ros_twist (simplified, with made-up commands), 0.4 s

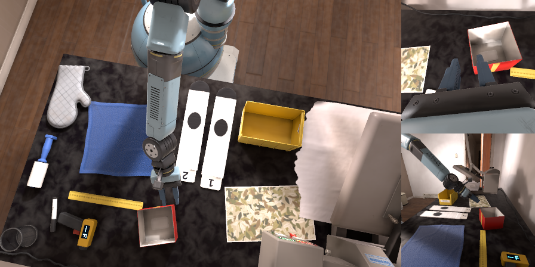R 151 -861 167, 24 -75 -62, -95 -31 1, 34. Camera 253 -818 1106, -4 22 -97, 98 19 0

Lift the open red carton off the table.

twist: {linear: {x: 0.015, y: -0.038, z: -0.037}, angular: {x: 0.00, y: 0.00, z: 0.00}}
gripper: {position: 0.034}
